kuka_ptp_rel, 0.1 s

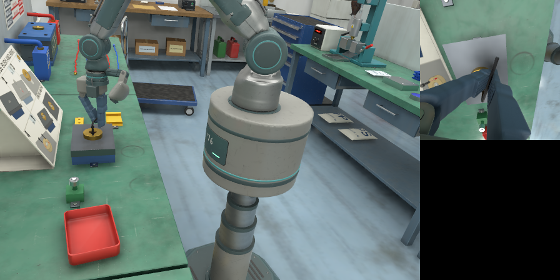R joints 27 42 111 7 28 -88, 483 -216 101, 0 7 -100, -81 58 4, 0. Torso joints 289. Camera 677 834 620, -45 -76 -47, -88 45 12

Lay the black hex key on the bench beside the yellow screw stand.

PTP_REL {A1 0.53, A2 -0.43, A3 -0.45, A4 -0.62, A5 0.88, A6 1.10}
